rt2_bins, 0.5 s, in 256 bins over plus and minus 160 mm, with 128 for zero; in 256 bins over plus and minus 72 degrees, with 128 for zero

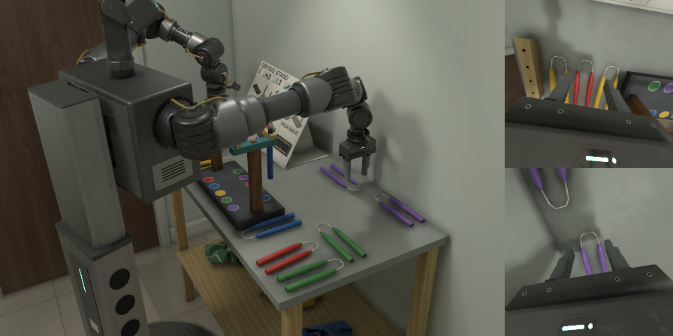R 655 -292 60, 0 0 -100, -96 29 0, 57. L 534 231 115, 3 -2 -100, -37 -93 0, 58. Base. Camera -570 -1146 904, 59 65 -48, 72 -69 -4

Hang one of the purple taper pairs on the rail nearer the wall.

0 128 128 128 128 128 128 123 128 133 90 129 130 135 120 128 128 128
